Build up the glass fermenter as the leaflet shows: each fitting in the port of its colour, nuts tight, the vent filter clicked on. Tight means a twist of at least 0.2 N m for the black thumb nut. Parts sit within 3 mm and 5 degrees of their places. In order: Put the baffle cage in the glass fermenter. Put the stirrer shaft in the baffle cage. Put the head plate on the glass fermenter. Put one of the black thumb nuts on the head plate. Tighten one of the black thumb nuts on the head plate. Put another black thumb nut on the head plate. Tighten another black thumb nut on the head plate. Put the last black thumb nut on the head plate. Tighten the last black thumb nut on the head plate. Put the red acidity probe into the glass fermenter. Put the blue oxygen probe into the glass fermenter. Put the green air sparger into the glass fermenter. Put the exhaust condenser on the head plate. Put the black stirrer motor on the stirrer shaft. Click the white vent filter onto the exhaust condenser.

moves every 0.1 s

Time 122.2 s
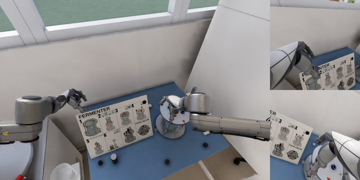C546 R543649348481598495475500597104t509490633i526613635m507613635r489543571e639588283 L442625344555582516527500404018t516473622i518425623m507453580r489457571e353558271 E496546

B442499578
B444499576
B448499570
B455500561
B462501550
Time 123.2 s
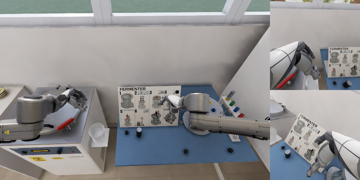C546 R542649349481598495475500597104t509490633i526613635m507613635r489543571e636588284 L441625345555582516527500404018t516473622i518425623m507453580r489457571e351558265 E496546

hold
hold
hold
hold
hold
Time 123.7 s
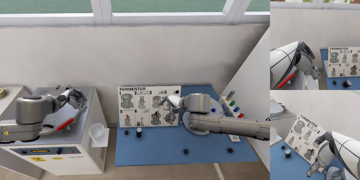C546 R542649348481598495475500597104t509490633i526613635m507613635r489543571e637588284 L441625345555582516527500404018t516473622i518425623m507453580r489457571e351558265 E496546

hold
hold
hold
E488501
E462503
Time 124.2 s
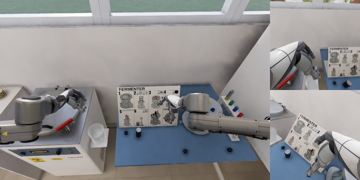C546 R540649349481598495473500596104t509490633i526613635m507613635r489543571e635588286 L439625343554582517529500404018t516473622i518425623m507453580r489457571e350558261 E495546

E429505
E404507
E398507
E414506
hold
